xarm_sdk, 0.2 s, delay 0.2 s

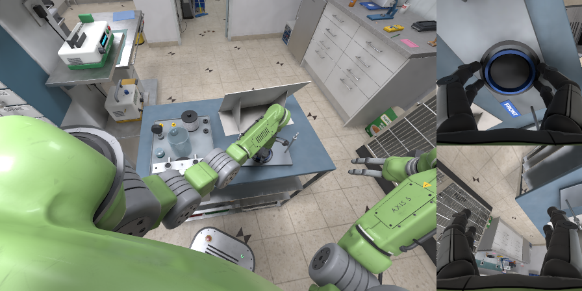R 493 -351 281, 41 -15 -90, 3 99 -15, 126, tips 18 -74 147, 18 74 147, -18 74 147, -18 -74 147. L 583 5 42, -1 0 -100, -100 8 1, 96, tips 19 56 147, 18 -56 146, -18 -56 146, -18 56 147. Base. Head 24 57. Camera 97 27 767, 49 22 -84, 41 -91 0
right.set_servo_cartesian([492.9, -351.4, 280.7, -170.4, 24.1, -177.9])
right.set_gripper_position(850)
right.move_thumb(18.4, -73.9, 146.7)
right.move_index(18.4, 73.7, 146.7)
right.move_middle(-18.4, 73.7, 146.7)
right.move_ring(-18.4, -73.7, 146.7)
left.set_servo_cartesian([583.5, 5.3, 42.0, 179.6, 0.2, -94.5])
left.set_gripper_position(648)
left.move_thumb(18.7, 55.9, 146.7)
left.move_index(18.4, -56.3, 146.3)
left.move_middle(-18.4, -56.1, 146.4)
left.move_ring(-18.4, 55.8, 146.5)
base.move(0.0, 0.0, 0.0)
head.move(24.4, 57.2)

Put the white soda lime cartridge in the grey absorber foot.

right.set_servo_cartesian([493.2, -351.4, 280.5, -170.4, 24.1, -177.9])
right.move_thumb(18.4, -73.8, 146.7)
right.move_ring(-18.4, -73.6, 146.7)
left.set_servo_cartesian([578.3, 15.5, 110.3, 179.6, 0.2, -94.5])
left.set_gripper_position(647)
left.move_thumb(18.7, 56.7, 146.7)
left.move_index(18.4, -55.9, 146.4)
left.move_middle(-18.4, -55.9, 146.5)
left.move_ring(-18.4, 56.0, 146.6)
